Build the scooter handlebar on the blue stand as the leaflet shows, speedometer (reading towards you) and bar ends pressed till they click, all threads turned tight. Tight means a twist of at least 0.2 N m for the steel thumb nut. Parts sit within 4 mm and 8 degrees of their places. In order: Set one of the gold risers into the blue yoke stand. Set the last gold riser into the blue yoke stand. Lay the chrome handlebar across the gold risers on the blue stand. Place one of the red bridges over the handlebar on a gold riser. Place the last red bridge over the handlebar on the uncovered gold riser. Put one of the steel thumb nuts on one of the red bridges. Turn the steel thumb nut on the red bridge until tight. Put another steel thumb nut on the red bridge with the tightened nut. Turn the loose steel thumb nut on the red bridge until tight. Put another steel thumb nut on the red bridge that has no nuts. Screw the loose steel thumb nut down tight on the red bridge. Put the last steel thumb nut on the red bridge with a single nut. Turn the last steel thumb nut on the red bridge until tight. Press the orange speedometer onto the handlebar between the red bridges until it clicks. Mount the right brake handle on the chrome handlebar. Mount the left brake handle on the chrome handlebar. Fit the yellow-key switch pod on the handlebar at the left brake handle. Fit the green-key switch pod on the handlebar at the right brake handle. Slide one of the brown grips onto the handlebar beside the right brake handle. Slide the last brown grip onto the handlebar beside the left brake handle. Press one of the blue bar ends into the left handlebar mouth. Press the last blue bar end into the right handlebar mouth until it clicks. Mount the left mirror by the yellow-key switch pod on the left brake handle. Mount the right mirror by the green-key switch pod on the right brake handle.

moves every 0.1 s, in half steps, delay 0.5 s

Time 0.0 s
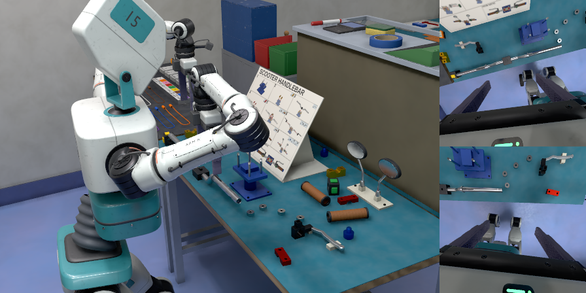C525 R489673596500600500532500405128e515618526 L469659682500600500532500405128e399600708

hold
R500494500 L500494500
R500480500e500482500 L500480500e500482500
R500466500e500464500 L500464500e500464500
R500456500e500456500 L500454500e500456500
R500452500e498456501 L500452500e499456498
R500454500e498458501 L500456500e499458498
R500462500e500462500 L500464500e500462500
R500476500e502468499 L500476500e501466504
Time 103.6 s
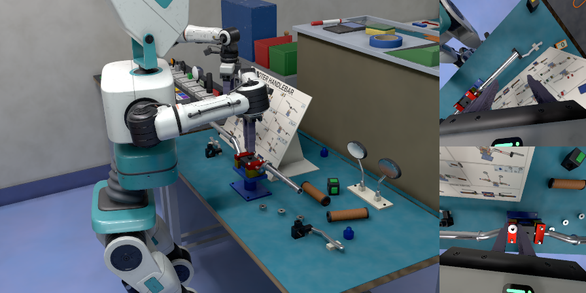C525 R521700675500600500514500401024e522625601 L504675725495600504518497598081e447614767

R501500502500608500500
R501500502500608500500
R501500502500610500500
R501500502500610500500
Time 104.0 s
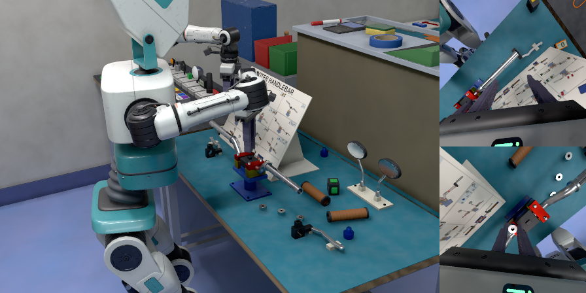C525 R521700675500600500436500423024e521622601 L504675725495600504517497598081e447614767

R503500501500608500500e494478506
R503500501499608498500
R503500503499608498500
R503500503500608500500
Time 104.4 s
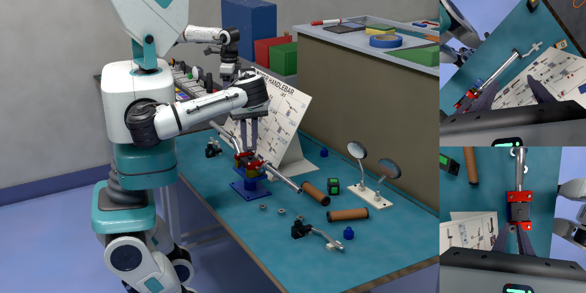C525 R521700675500600500401500484024e521621601 L504675725495600504518497598081e447614767

R504500501499608498500
R504502501499608498500
R504502501499610498500
R504502501499610498500
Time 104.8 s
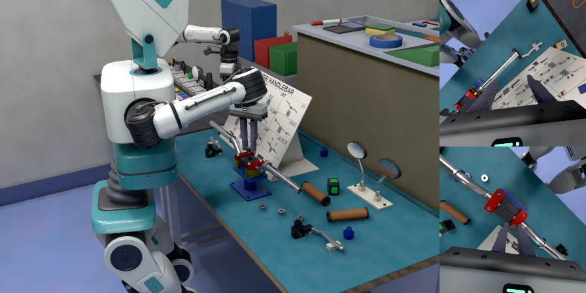C525 R521700675500600500429500570024e520616602 L503675725495600504518497598081e447614767

R504502501499608498500
R504502501499608498500
R504502499499608498510
R504502499499608498500
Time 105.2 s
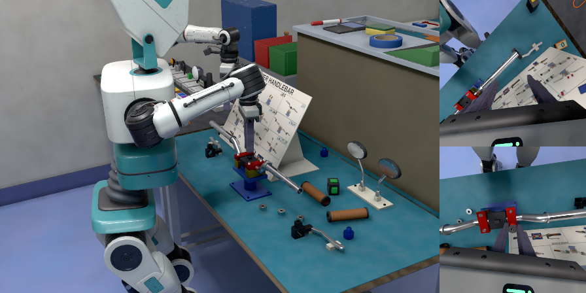C525 R521700675499600500504500600024e518613603 L503675725495600504518497598081e447614767

R504502499497600499500
R502500499498562501500
R500498500500522500500
hold
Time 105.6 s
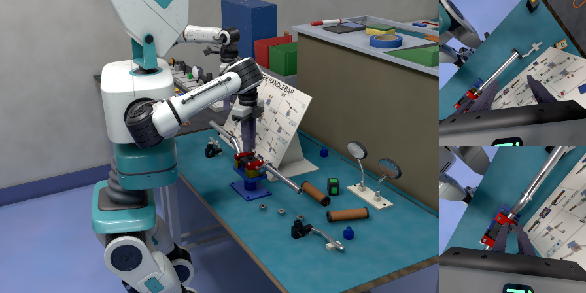C525 R521700675499600500569500572024e517610604 L503675725495600504517497598081e447614767

hold
hold
hold
R500500500500454500500
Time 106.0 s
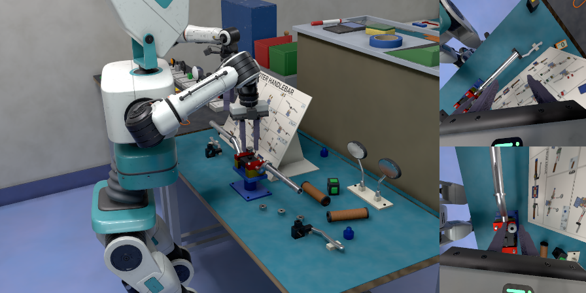C525 R521701675500600500598500521034e515606606 L504675725495600504517497598081e447614767

R500500500500408500500
R500502500500392500500
R500500500500392500500
R500500500500392500500
R500500500500392500500
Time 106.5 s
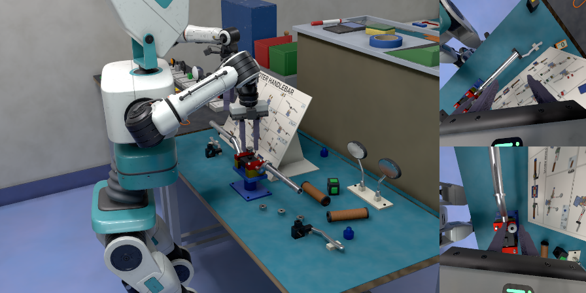C525 R521700675500600500594500535034e515606605 L504675725495600504518497598081e447614767

R500500500500392500500
R500500500500392500500
R500500500500392500500
R500500500500392500500
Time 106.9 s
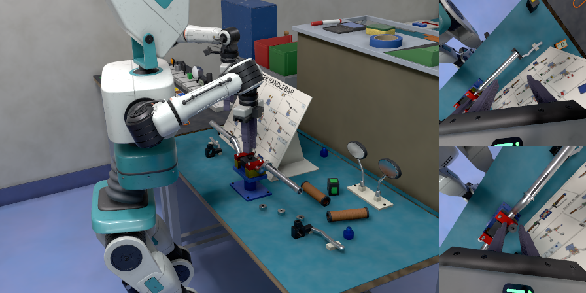C525 R521701675500600500538500593034e518611603 L504675725495600504518497598081e447614767

R500500500500392500500e503508497
R498502501500392500500
R500502500500392500500
R500500500500392500500
